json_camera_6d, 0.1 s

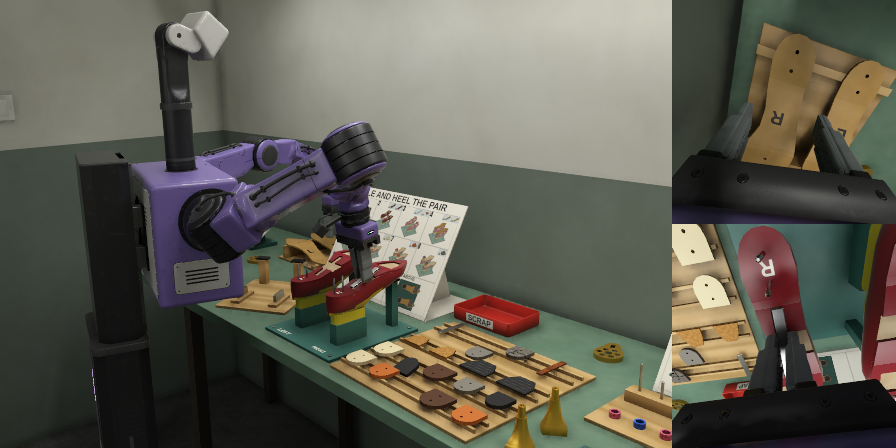R 61 110 1537, 15 93 33, -62 -17 77, 11. L 7 25 2188, 2 97 23, -71 18 -68, 68. Base. Camera 621, -3 -97 -23
{"right": {"position": [0.061, 0.110, 1.537], "rotation": [-0.770, 0.320, -0.552, -0.619, -0.167, 0.768], "gripper": 0.011}, "left": {"position": [0.007, 0.025, 2.188], "rotation": [0.704, 0.146, -0.695, -0.710, 0.178, -0.682], "gripper": 0.068}, "base": [0.000, 0.000, 0.000]}

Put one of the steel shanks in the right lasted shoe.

{"right": {"position": [0.064, 0.112, 1.536], "rotation": [-0.766, 0.325, -0.554, -0.624, -0.172, 0.762], "gripper": 0.008}, "left": {"position": [0.007, 0.025, 2.188], "rotation": [0.704, 0.146, -0.695, -0.710, 0.178, -0.682], "gripper": 0.068}, "base": [0.000, 0.000, 0.000]}
